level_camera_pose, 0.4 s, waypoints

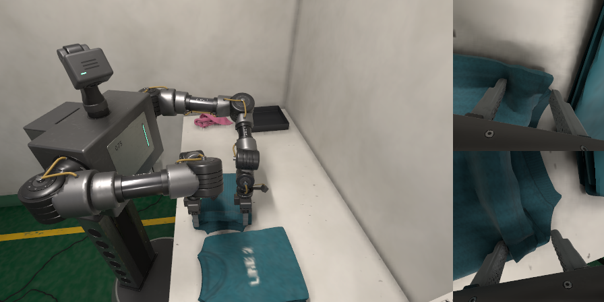R -150 845 619, 1 99 -16, 1 -16 -99, 63. L 55 843 620, 0 99 -16, 1 -16 -99, 63. Base. Camera 875, -2 61 79, 100 3 0
R463711405501599484501484401063 L514711405500599484501484401063 B500500500

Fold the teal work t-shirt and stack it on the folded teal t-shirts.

R463713404500600500502500400060 L512710403500600504501504400063
